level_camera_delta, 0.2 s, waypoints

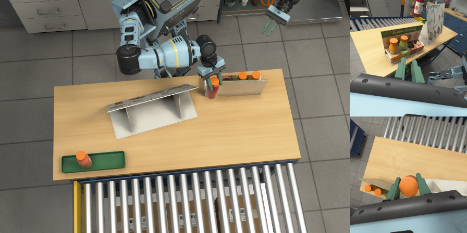R 202 1582 769, 27 87 -42, -85 0 -53, 39. L 472 1677 1102, -55 46 -70, -78 3 62, 16. Base. Camera 1897, 2 93 37, 100 -2 0

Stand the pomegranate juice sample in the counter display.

R521495549500502500490 L500501500500500500500
